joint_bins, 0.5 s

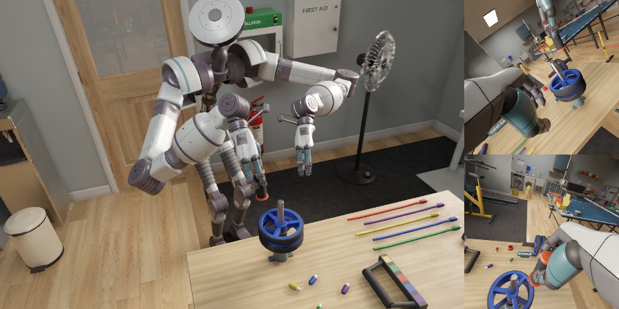R joints 79 42 -32 120 28 -110 80, 751 -257 1134, 29 16 -94, 75 -66 11, 23, tips 21 36 153, 31 79 154, 5 79 154. L joints 98 46 -76 123 42 -55 46, 689 -9 1024, 26 -17 -95, -74 60 -31, 34, tips 21 -31 153, 30 -85 154, 5 -85 154. Torso joints 449. Base. Camera 1427 -756 1774, -72 43 -54, 55 83 -8

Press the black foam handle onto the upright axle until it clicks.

144 107 107 108 115 123 128 16 128 128 128 128 128 128 128 128 128 128 128 128 128 128 127 128 74 128 128 128 128 128 128 128 128 128 128 128 128 128
